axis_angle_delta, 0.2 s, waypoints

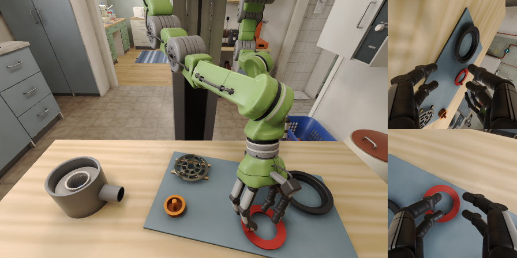R 705 7 86, 38 4 -93, 12 -99 0, 36, tips 18 -26 147, 18 26 147, -18 26 146, -18 -25 147. L 482 146 102, 73 1 -69, 66 26 70, 52, tips 19 34 146, 18 -34 146, -18 -35 146, -18 34 146. Base. Camera 866 -178 468, -78 14 -61, 16 99 3

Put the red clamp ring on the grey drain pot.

right position: 1.1 3.0 -0.5; rotation: 0.12 -0.44 0.89 2.5; thumb: 0.0 0.0 0.0; index: 0.0 -0.1 0.0; middle: 0.0 0.0 0.0; ring: 0.0 0.0 0.0
left position: 0.0 0.0 0.0; rotation: -0.71 0.15 -0.68 0.1; gripper: 5.2; thumb: 0.0 0.0 0.0; index: 0.0 0.0 0.0; middle: 0.0 0.0 0.0; ring: 0.0 0.1 0.0
base: 0.0 0.0 0.0
